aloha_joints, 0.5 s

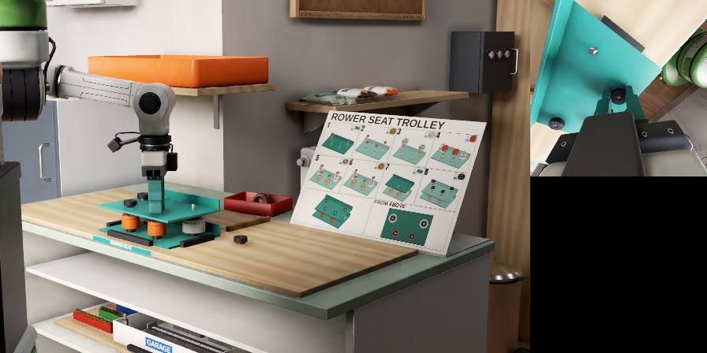R joints -18 92 100 119 -87 -80 -7, 608 -236 88, 0 0 -100, -100 6 0, 27. Torso joints 439. Base. Camera -1092 -309 449, 98 -9 -17, -9 -100 0
[-0.311, 1.612, 1.740, 2.070, -1.523, -1.399, -0.126, 0.29, 0.439, 0.000, 0.000, 0.000]

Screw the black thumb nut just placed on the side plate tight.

[-0.308, 1.634, 1.752, 2.069, -1.540, -1.379, 1.027, 0.16, 0.437, 0.000, 0.000, 0.000]
